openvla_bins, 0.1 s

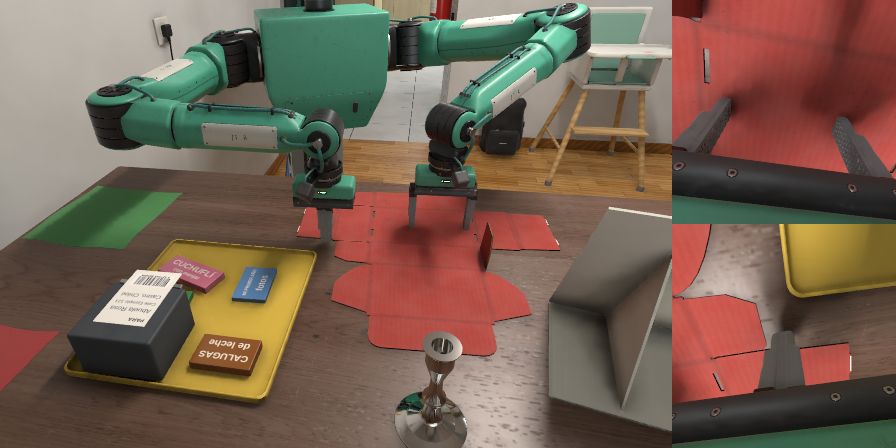R -19 20 858, 2 84 54, -99 -5 12, 0. L 214 -4 907, 2 85 53, -99 -5 12, 100. Base. Camera 504, -2 -84 -54

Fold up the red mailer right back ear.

128 131 129 128 128 128 0 128 128 128 128 128 128 232 128 128 128
